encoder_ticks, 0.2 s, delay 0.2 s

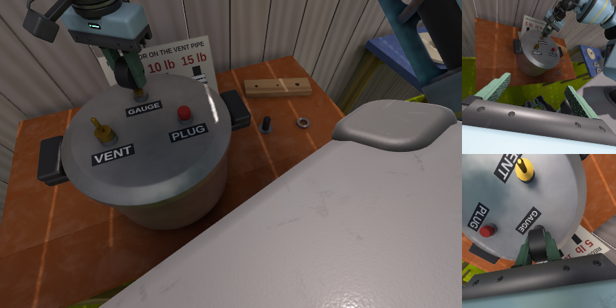R joints 149 16 -120 80 -58 77 104, 566 -93 271, 1 -1 -100, 78 63 0, 23. L joints 118 88 -23 139 -45 79 39, 272 240 478, 45 -62 -65, -59 -75 31, 110. Torso joints 371. Base. Head -36 57. Camera 182 -41 539, 44 -32 -84, -59 -81 0
3748,2230,687,2958,1389,2928,3231,23,3389,3045,1791,3631,1533,2945,2490,110,371,0,0,2048,1635,2700

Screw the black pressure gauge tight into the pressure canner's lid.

3784,2209,621,2952,1455,2888,3759,0,3391,3037,1792,3630,1530,2949,2497,110,370,0,0,2048,1637,2700
